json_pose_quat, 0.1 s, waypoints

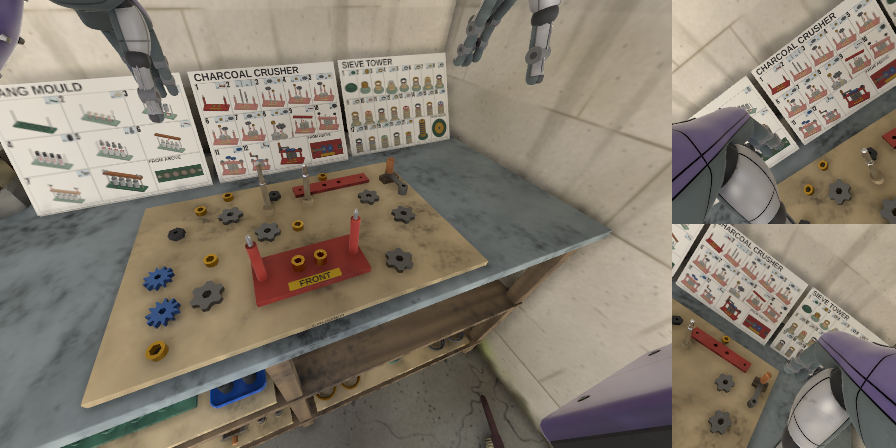R 462 -362 346, 0 0 -100, 100 0 0, 96, tips 15 -12 123, 21 106 124, 4 106 125, -13 107 122. L 600 65 310, 0 0 -100, -100 0 0, 96, tips 15 12 123, 21 -106 124, 4 -106 125, -13 -107 122. Base. Head -21 43. Camera 184 -31 409, 68 -26 -69, -35 -94 0
{"right": {"position": [0.462, -0.362, 0.346], "rotation": [0.001, -0.707, -0.707, 0.000], "gripper": 0.096, "thumb": [0.015, -0.012, 0.123], "index": [0.021, 0.106, 0.124], "middle": [0.004, 0.106, 0.125], "ring": [-0.013, 0.107, 0.122]}, "left": {"position": [0.600, 0.065, 0.310], "rotation": [0.000, -0.707, 0.707, 0.001], "gripper": 0.096, "thumb": [0.015, 0.012, 0.123], "index": [0.021, -0.106, 0.124], "middle": [0.004, -0.106, 0.125], "ring": [-0.013, -0.107, 0.122]}, "base": [0.000, 0.000, 0.000], "head": [-0.362, 0.755]}

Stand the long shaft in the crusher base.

{"right": {"position": [0.460, -0.360, 0.348], "rotation": [0.000, -0.707, -0.707, 0.000]}, "left": {"position": [0.599, 0.067, 0.312], "rotation": [0.000, -0.707, 0.707, 0.000]}, "base": [0.022, -0.040, -0.007]}
